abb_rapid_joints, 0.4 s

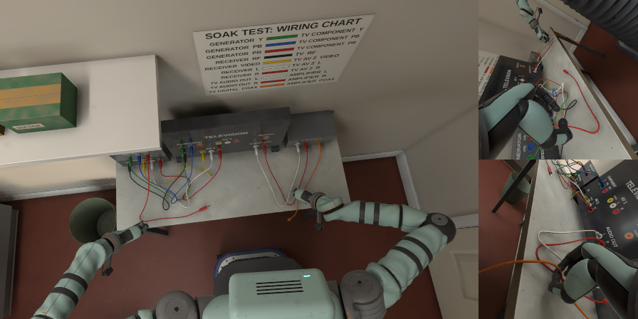R joints 55 76 -77 132 39 -48 50, 402 -194 17, 17 -13 -98, 61 80 0, 0, tips 15 35 91, 16 42 92, 6 37 62. L joints 73 126 -101 130 158 -24 -110, 339 400 122, 38 12 -92, -30 95 0, 8, tips 15 -25 91, 15 -54 92, 5 -37 62. Torso joints 201. Base. Camera 226 63 1218, 28 -3 -96, -11 -99 0
T_ROB_R: MoveAbsJ [54.7,76.4,-77.1,132.0,39.1,-48.5,49.7], vmax, fine, tool0;
T_ROB_R: g_MoveTo 0.0;
T_ROB_R: Set_thumb [14.8,34.6,91.3];
T_ROB_R: Set_index [16.1,42.3,91.9];
T_ROB_R: Set_middle [5.6,36.7,62.0];
T_ROB_L: MoveAbsJ [72.8,126.0,-101.1,130.2,157.9,-24.0,-110.2], vmax, fine, tool0;
T_ROB_L: g_MoveTo 8.3;
T_ROB_L: Set_thumb [14.9,-24.5,90.7];
T_ROB_L: Set_index [14.7,-54.1,91.8];
T_ROB_L: Set_middle [5.4,-36.7,62.2];
Set_torso [200.5];
Set_base [0.0,0.0,0.0];

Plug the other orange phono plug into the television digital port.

T_ROB_R: MoveAbsJ [60.0,79.0,-78.1,135.3,46.2,-46.4,42.9], vmax, fine, tool0;
T_ROB_R: g_MoveTo 0.4;
T_ROB_R: Set_thumb [14.8,40.0,90.3];
T_ROB_R: Set_index [16.8,38.3,90.3];
T_ROB_R: Set_middle [5.6,36.5,61.8];
T_ROB_L: g_MoveTo 8.2;
T_ROB_L: Set_thumb [14.9,-24.4,90.7];
T_ROB_L: Set_index [14.7,-53.9,91.8];
T_ROB_L: Set_middle [5.4,-37.0,62.4];
